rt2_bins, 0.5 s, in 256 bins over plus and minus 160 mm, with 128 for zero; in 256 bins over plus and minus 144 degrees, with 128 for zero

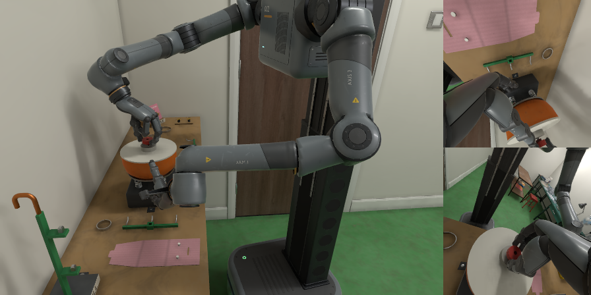R 529 1 212, 0 -1 -100, -86 52 -1, 30, tips 17 23 124, 26 70 125, 6 68 124, -14 43 56. L 519 129 132, 31 -95 10, 2 11 99, 96, tips 17 13 122, 29 -106 123, 6 -107 125, -18 -107 121. Base. Camera 505 837 579, -22 -87 -44, -97 25 0

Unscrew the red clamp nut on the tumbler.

0 128 128 127 128 128 76 146 128 124 128 129 132 128 128 132 128 128 126 134 128 128 128 128 128 128 0 128 128 128 128 128 128 128 128 128 128 128 128 128 128 128
